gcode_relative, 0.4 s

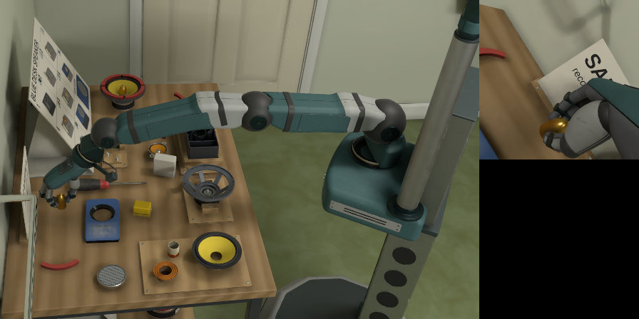R 743 432 64, 13 -12 -98, 71 71 1, 15, tips 15 33 123, 24 63 125, 6 63 125. Base. Camera -30 1462 1278, 23 -74 -64, -92 -38 10

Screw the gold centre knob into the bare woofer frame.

G91 G1 X-38.1 Y-38.7 Z18.9 A0.1 B-0.1 C-0.4 S0.7
M100 (thumb) -0.7 -4.8 2.9
M100 (index) 0.0 2.5 1.9
M100 (middle) 0.2 1.9 0.8
